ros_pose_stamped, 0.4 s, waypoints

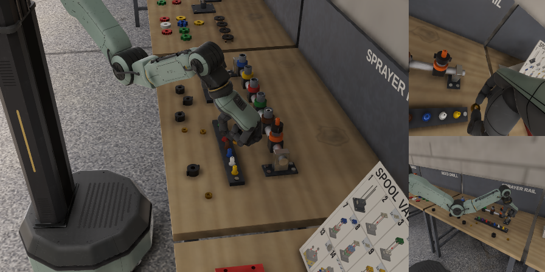R 614 -480 933, -15 7 -99, 89 -43 -17, 6, tips 22 38 129, 24 71 131, 8 54 76, -14 52 68. Base. Camera 502 -1509 1685, 2 82 -58, 100 -3 -1
pose: {position: {x: 0.6145, y: -0.4803, z: 0.9326}, orientation: {x: -0.845, y: -0.528, z: 0.046, w: 0.071}}
gripper: {position: 0.0056}
thumb: {thumb_x: 0.0218, thumb_y: 0.0377, thumb_z: 0.1290}
index: {index_x: 0.0241, index_y: 0.0707, index_z: 0.1308}
middle: {middle_x: 0.0084, middle_y: 0.0539, middle_z: 0.0760}
ring: {ring_x: -0.0136, ring_y: 0.0521, ring_z: 0.0677}
base: {forward: 0.0000, left: 0.0000, turn_left: 0.000}

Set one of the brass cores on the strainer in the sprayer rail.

pose: {position: {x: 0.6642, y: -0.3999, z: 0.9531}, orientation: {x: -0.802, y: -0.591, z: 0.051, w: 0.069}}
gripper: {position: 0.0000}
thumb: {thumb_x: 0.0222, thumb_y: 0.0434, thumb_z: 0.1267}
index: {index_x: 0.0251, index_y: 0.0657, index_z: 0.1286}
middle: {middle_x: 0.0084, middle_y: 0.0532, middle_z: 0.0766}
ring: {ring_x: -0.0136, ring_y: 0.0522, ring_z: 0.0677}
base: {forward: 0.0001, left: 0.0000, turn_left: 0.000}
